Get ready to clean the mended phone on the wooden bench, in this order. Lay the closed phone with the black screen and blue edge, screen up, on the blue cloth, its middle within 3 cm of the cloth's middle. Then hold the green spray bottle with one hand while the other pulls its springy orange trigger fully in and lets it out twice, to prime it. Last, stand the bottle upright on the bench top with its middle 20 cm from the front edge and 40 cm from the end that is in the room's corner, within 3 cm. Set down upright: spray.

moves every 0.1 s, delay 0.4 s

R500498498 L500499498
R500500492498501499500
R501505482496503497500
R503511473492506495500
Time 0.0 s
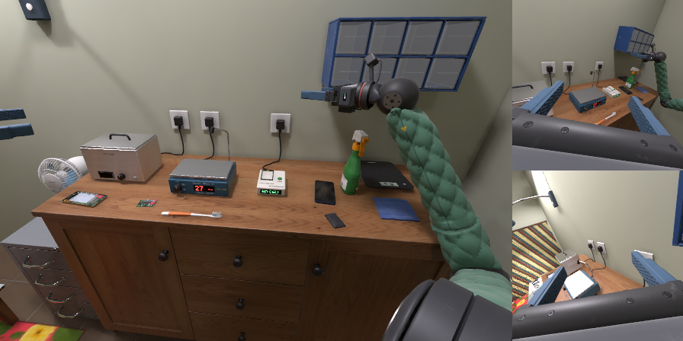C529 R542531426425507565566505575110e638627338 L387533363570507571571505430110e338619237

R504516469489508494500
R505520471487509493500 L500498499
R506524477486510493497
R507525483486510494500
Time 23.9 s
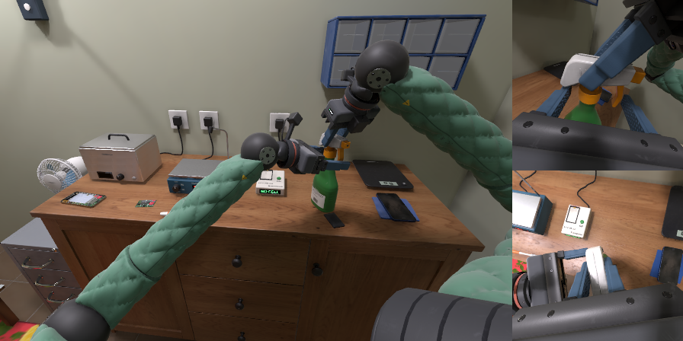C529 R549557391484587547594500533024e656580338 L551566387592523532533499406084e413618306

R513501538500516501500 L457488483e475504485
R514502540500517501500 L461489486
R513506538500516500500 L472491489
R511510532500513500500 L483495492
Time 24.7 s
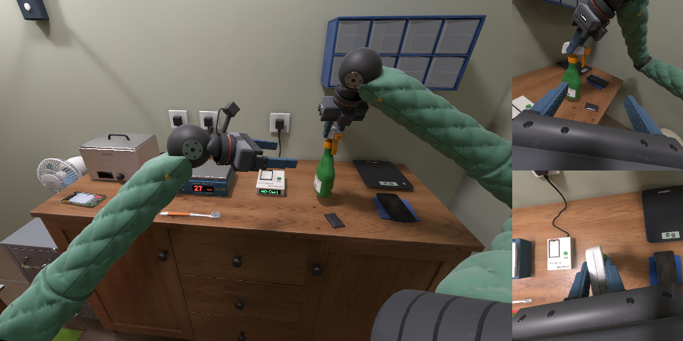C529 R557562418501587550600500498024e655574342 L516557374592523532533499406095e387620294

R499500498e503498498
hold
hold
L500498499
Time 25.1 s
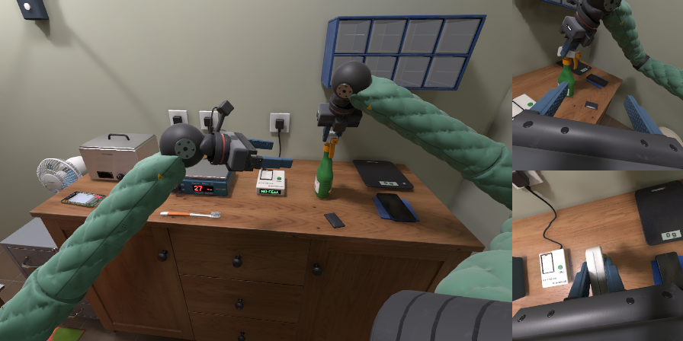C529 R559568423504587550600500491024e655575341 L515557374592523532533499406095e386620293

hold
hold
R500499498500500500532
hold
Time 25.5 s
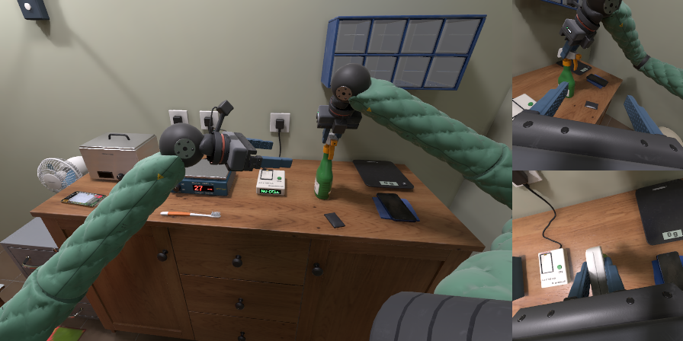C529 R559568423504587550600500491024e656575341 L515557374592523532533499406095e386620293

hold
hold
hold
hold
R499492495500500500512
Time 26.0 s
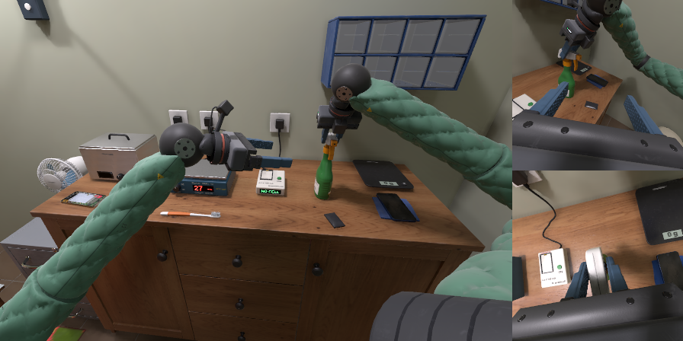C529 R559568423504587550600500491052e656575341 L515557374592523532533499406095e386620294

R499482489
R498471480500500500513
R497463469
R497463464500500500507
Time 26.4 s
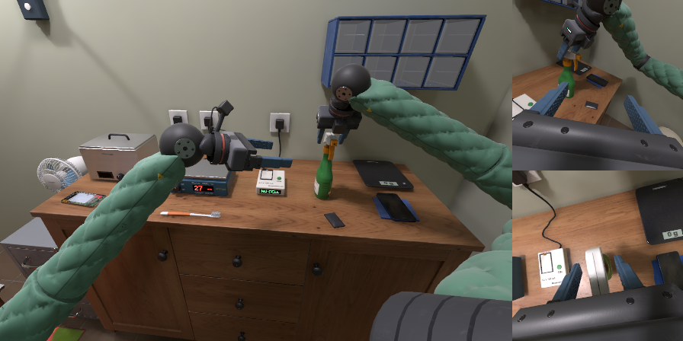C529 R559568422504587549600500491068e656575341 L515557374592523532533499406095e386620293

R497466463
R497475469
R498482477e499491502
R499489486e500492500
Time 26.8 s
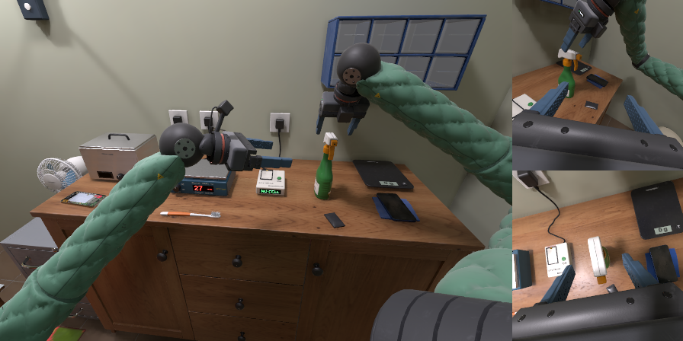C529 R558556413504587550600500491088e655573343 L515557374592523532533499406095e386620293

Re501496499
R499498497500500500503
R500499499
hold
